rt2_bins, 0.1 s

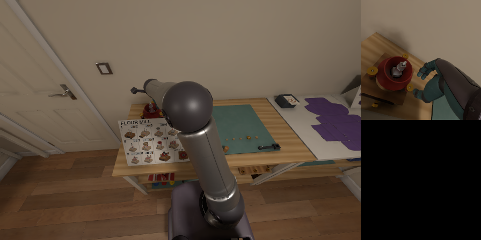R 601 243 237, 0 0 -100, 100 -10 0, 33, tips 15 22 124, 23 71 125, 7 71 125, -10 40 66, -22 39 59. Base. Camera 19 149 759, 65 -5 -76, -8 -100 0

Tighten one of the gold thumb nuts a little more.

0 128 128 118 128 128 128 168 128 128 128 128 128 128 128 128 128 128 128 128 128 128 128 128 128 128
